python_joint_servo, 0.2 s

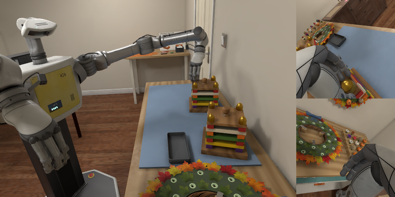R joints 94 95 -71 114 -96 76 -127, 544 -341 260, 0 0 -100, 98 -17 0, 30, tips 15 28 134, 25 73 135, 7 74 135, -11 74 132. L joints 78 75 -65 52 131 -98 -86, 636 543 172, 0 0 -100, -7 100 0, 36, tips 14 -24 134, 26 -76 135, 7 -76 135, -11 -76 132. Torso joints 651. Base. Camera 928 -536 558, -46 79 -42, 88 47 -8
right.servo_j([1.634, 1.653, -1.246, 1.993, -1.674, 1.319, -2.208])
right.gripper.move(0.030)
right.move_thumb(0.015, 0.028, 0.134)
right.move_index(0.025, 0.073, 0.135)
right.move_middle(0.007, 0.074, 0.135)
right.move_ring(-0.011, 0.074, 0.132)
left.servo_j([1.360, 1.309, -1.141, 0.914, 2.286, -1.710, -1.492])
left.gripper.move(0.036)
left.move_thumb(0.014, -0.024, 0.134)
left.move_index(0.026, -0.076, 0.135)
left.move_middle(0.007, -0.076, 0.135)
left.move_ring(-0.011, -0.076, 0.132)
torso.move(0.651)
base.move(0.000, 0.000, 0.000)

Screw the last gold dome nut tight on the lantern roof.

right.servo_j([1.636, 1.653, -1.245, 1.993, -1.673, 1.321, -2.209])
left.servo_j([1.376, 1.361, -1.208, 0.987, 2.332, -1.610, -1.406])
left.move_thumb(0.015, -0.025, 0.135)
left.move_index(0.025, -0.076, 0.136)
left.move_middle(0.007, -0.077, 0.136)
torso.move(0.650)
